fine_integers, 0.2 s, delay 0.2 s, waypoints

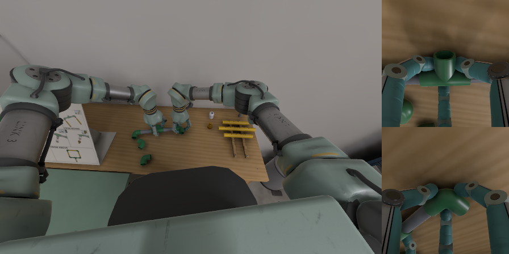R 535 -3 16, -4 3 -100, -97 -25 3, 27, tips 0 -20 145, 19 12 146, -19 12 146. L 546 126 16, 1 -1 -100, 48 -88 2, 30, tips 0 21 144, 17 -12 146, -22 -16 145. Base. Head -7 53. Camera 100 -9 600, 60 -7 -80, -12 -99 0
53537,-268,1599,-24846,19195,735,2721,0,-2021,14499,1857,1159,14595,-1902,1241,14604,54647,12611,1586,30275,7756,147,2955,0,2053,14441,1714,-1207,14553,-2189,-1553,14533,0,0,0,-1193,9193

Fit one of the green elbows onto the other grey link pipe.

53485,714,1556,-24974,18999,588,1242,-100,-885,14009,-113,411,13660,194,20,13415,54574,12353,1499,30212,7797,67,1467,0,-462,12988,-2311,560,11349,2197,706,11127,30,-3,4,-1208,9193
